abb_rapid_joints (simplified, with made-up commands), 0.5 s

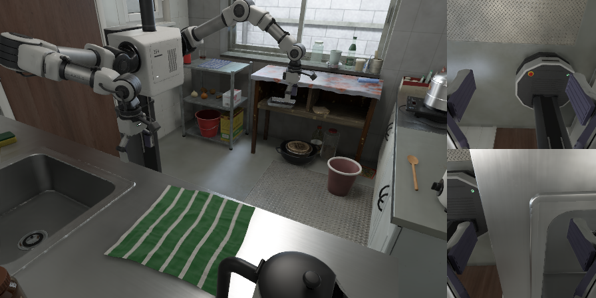R joints 169 73 116 -80 -73 26, 406 -504 114, -1 0 -100, 0 -100 0, 96. L joints 122 0 68 0 -54 0, 680 247 114, 0 0 -100, 0 -100 0, 96. Torso joints 719. Camera 1020 -1051 582, -41 76 -50, 88 48 1
T_ROB_R: MoveAbsJ [169.4,73.3,116.4,-79.7,-73.2,26.4], v10, fine, tool0;
T_ROB_R: g_MoveTo 96.0;
T_ROB_L: MoveAbsJ [122.0,0.0,67.9,0.0,-54.0,0.0], v10, fine, tool0;
T_ROB_L: g_MoveTo 96.0;
Set_torso [718.5];

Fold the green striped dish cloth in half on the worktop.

T_ROB_R: MoveAbsJ [170.0,72.9,116.3,-79.1,-73.5,26.2], v150, fine, tool0;
T_ROB_L: MoveAbsJ [122.4,0.1,67.7,0.0,-54.5,0.0], v150, fine, tool0;
Set_torso [666.0];
